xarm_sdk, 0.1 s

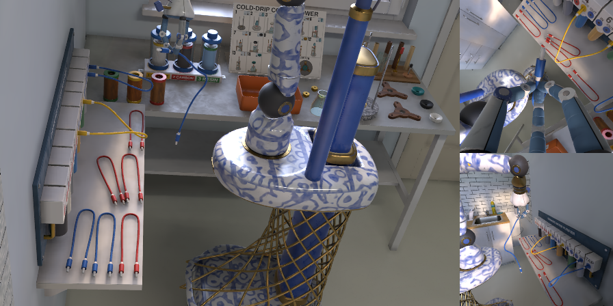R 373 -76 423, 4 43 -90, 27 -88 -40, 1, tips 0 -10 147, 8 5 147, -1 6 145. Base. Camera 508 1518 1253, -17 -79 -59, -98 11 14
arm.set_servo_cartesian([373.5, -76.1, 423.5, -156.1, -8.6, 13.2])
arm.set_gripper_position(8)
arm.move_thumb(0.0, -10.4, 147.0)
arm.move_index(8.2, 5.3, 147.5)
arm.move_middle(-0.9, 5.7, 144.5)
base.move(0.0, 0.0, 0.0)

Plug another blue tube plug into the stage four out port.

arm.set_servo_cartesian([386.4, -134.6, 422.8, -162.4, -8.6, 5.6])
arm.set_gripper_position(107)
arm.move_thumb(0.0, 10.7, 134.4)
arm.move_index(-17.3, -10.3, 127.9)
arm.move_middle(17.1, -9.2, 128.7)
base.move(-0.1, 0.0, 0.0)
